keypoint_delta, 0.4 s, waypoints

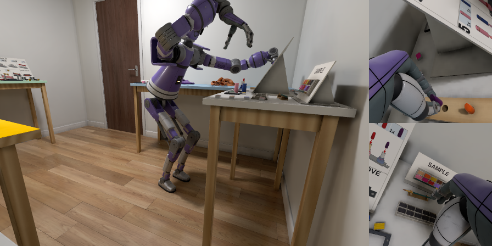R 242 -146 862, 0 100 0, 78 0 -62, 96, tips 15 -12 123, 21 106 124, 4 106 125, -13 107 122. L 677 6 1307, 0 100 0, -12 0 99, 0, tips 15 -35 124, 16 -56 126, 6 -44 69, -10 -40 60. Base. Camera 929, 1 26 97, 100 -2 0

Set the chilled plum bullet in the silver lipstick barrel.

R500500500 L428468528497501505504501497t501490497i502510496m500500496r500499497 B500500500
